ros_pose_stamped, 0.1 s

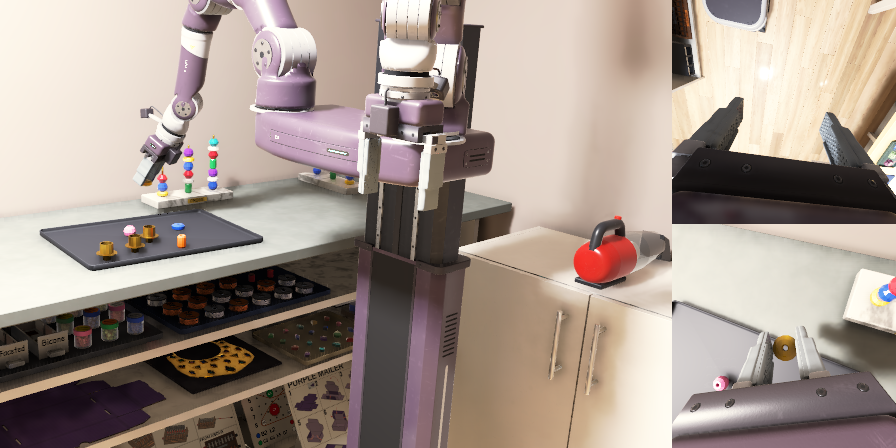R 105 -652 110, 23 -48 -85, -90 -43 0, 30. L 324 364 309, 0 0 -100, 0 100 0, 94. Base. Camera 1077 1025 534, -67 -69 -26, -72 69 5
right_pose: {position: {x: 0.1048, y: -0.6525, z: 0.1103}, orientation: {x: 0.814, y: -0.511, z: 0.236, w: 0.146}}
right_gripper: {position: 0.0300}
left_pose: {position: {x: 0.3241, y: 0.3643, z: 0.3087}, orientation: {x: 0.000, y: -1.000, z: 0.001, w: 0.001}}
left_gripper: {position: 0.0940}
base: {forward: 0.0000, left: 0.0000, turn_left: 0.000}

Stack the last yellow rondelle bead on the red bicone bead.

right_pose: {position: {x: 0.0597, y: -0.6870, z: 0.1203}, orientation: {x: 0.786, y: -0.552, z: 0.225, w: 0.161}}
right_gripper: {position: 0.0215}
left_pose: {position: {x: 0.3239, y: 0.3640, z: 0.3088}, orientation: {x: 0.000, y: -1.000, z: 0.001, w: 0.000}}
